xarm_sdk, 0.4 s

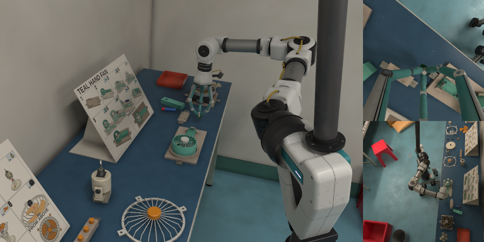R 191 -680 64, 0 -1 -100, 29 96 -1, 7, tips 0 -8 199, 10 6 199, -9 5 200. Base. Camera 547 600 760, -19 -85 -49, -98 17 8
arm.set_servo_cartesian([190.6, -679.7, 64.2, -179.4, 0.0, 163.1])
arm.set_gripper_position(35)
arm.move_thumb(0.0, -8.3, 199.2)
arm.move_index(9.7, 6.1, 199.3)
arm.move_middle(-9.1, 4.9, 199.5)
base.move(0.0, 0.0, 0.0)

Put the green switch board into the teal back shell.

arm.set_servo_cartesian([239.9, -582.8, 77.5, -179.8, 0.1, 160.1])
arm.set_gripper_position(0)
arm.move_thumb(0.0, -1.0, 196.7)
arm.move_index(-0.7, 0.1, 195.1)
arm.move_middle(0.7, -0.4, 195.7)
base.move(0.0, 0.1, 0.0)
